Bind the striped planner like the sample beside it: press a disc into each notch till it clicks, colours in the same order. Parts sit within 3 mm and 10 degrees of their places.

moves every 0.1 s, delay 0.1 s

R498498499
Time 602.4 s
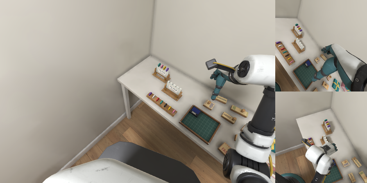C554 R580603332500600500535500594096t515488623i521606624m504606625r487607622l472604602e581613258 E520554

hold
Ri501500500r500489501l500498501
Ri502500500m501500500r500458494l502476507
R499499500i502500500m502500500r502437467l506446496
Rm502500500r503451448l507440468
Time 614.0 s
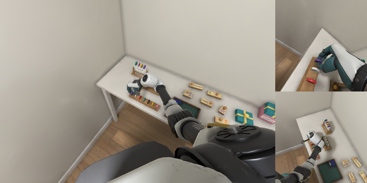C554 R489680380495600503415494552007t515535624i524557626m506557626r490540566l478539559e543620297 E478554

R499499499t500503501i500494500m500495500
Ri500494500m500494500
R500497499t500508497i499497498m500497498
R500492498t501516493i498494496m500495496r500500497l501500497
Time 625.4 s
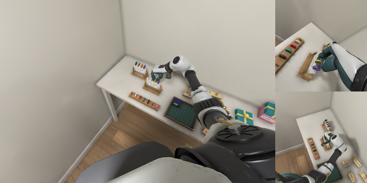C554 R529659393494600504415493552001t515538624i524553625m505554625r490543556l478542551e567608305 E478554

hold
R500498499
R500496499
hold
Ri496487493
hold
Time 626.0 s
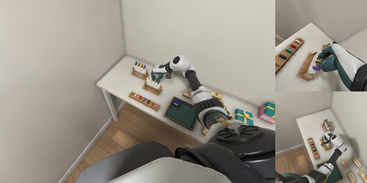C554 R530659392494600504415493552001t514538624i523554625m505554625r490543556l478542551e568608304 E478554

hold
R499497500t501512496i499493498m500494497
Rt501500500i501500500m500499500
R498497500500500500500t500498500i501502500m500502500
Rt500496500i500504500m500504500
hold
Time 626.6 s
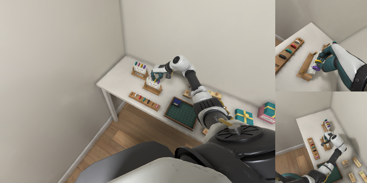C554 R529658393494600504415493552006t515535624i524556625m505556625r490543556l478542551e567608305 E478554

R499497499
R499492499i500501500
R500485497t500496500i500504500m500503500r500499502l500499501
R501479487t500496500m501504500r500498504l500499504
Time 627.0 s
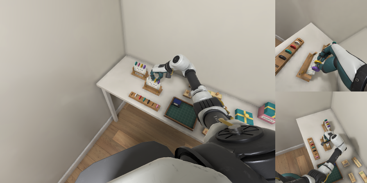C554 R529656393494600504415493552012t515532624i524559625m505559626r490543556l478541551e568607304 E478554

R502478474t500499500r500499503l500499503
R503485458r500499506l501499505
R503493447m501500500l500500503
R503499441r500500504l500500503
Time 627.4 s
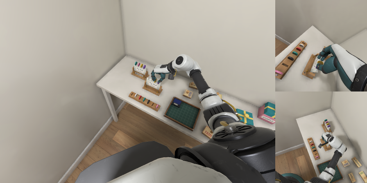C554 R530651378494600504415493552016t515531624i524562625m506562626r490541563l478540556e580608293 E478554

R503502442r500500502
R502514447r500500502l501500501
R502527455l501500501
R501539469
